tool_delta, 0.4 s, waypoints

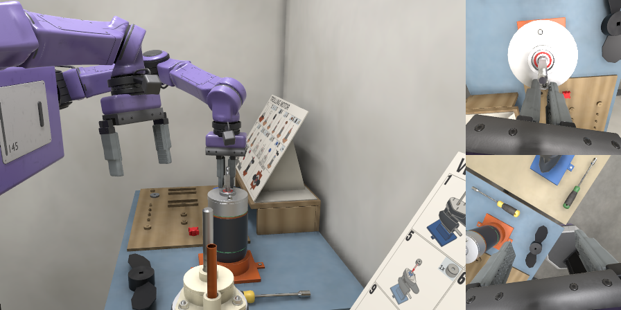R -163 200 686, 13 98 -12, -66 0 -75, 94. L -15 321 933, 0 100 0, -99 0 11, 15. Base. Camera 535, 0 26 97, 100 0 0

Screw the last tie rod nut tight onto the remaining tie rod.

R500500500 L505509499500501381500 B500500500
